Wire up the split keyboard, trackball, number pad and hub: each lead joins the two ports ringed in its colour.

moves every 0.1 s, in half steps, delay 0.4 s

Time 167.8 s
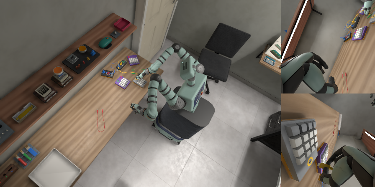C561 R529862491436568535446492416003t515528590i515549592m505537552e618801540 L519819382455589501563533429014t514479590i514442591m505464562e561779432

R501518497506502501500
R501518497
R502514499503502501500
R503506501
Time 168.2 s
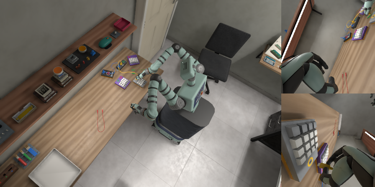C561 R529863491436568535446492416003t515528590i515549592m505537552e618801540 L519819382455589501563533429014t514479590i514442591m505464562e561779432

hold
R504496500
hold
hold
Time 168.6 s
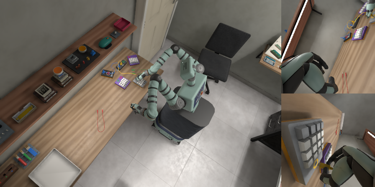C561 R529867490436567538444495417003t515528590i515549592m505537552e616804539 L519819382455589501563533429014t514479590i514442591m505464562e561779432

hold
R503500501498496501500
R504502502499492503500
R504504502
R503504501500498500500
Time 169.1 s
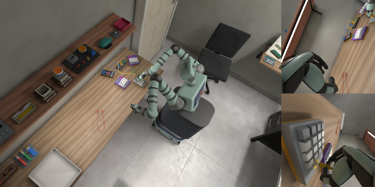C561 R529867490436567538444495417003t515528590i515549592m505537552e616804539 L519819382455589501563533429014t514479590i514442591m505464562e561779432

hold
hold
hold
hold
